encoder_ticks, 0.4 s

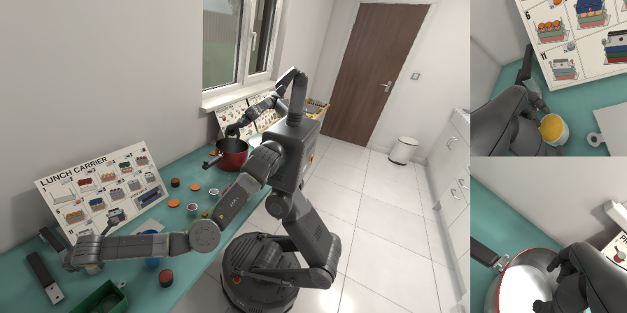R joints 102 44 -91 139 -120 91 -86, 380 -116 193, 1 1 -100, 100 0 1, 32, tips 15 14 125, 15 79 125, 6 44 74, -10 40 66, -21 40 59. L joints 13 62 23 51 76 -67 -29, 392 718 35, 5 -19 -98, -96 -28 0, 37, tips 15 -11 124, 15 -82 125, 7 -43 74, -10 -40 66, -22 -39 59. Torso joints 259. Base. Camera -205 860 764, 42 -75 -51, -84 -53 9
3212,2552,1010,3626,682,3082,1073,32,15,14,125,15,79,125,6,44,74,-10,40,66,-21,40,59,2195,2754,2304,2626,2913,1287,1715,37,15,-11,124,15,-82,125,7,-43,74,-10,-40,66,-22,-39,59,259,0,0,2048

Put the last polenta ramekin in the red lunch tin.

3212,2552,1010,3626,682,3082,1073,32,15,14,125,15,78,125,6,43,74,-10,40,66,-21,40,59,2195,2756,2305,2624,2914,1286,1713,34,15,-15,124,15,-79,125,7,-43,74,-10,-40,66,-21,-39,59,259,0,0,2048
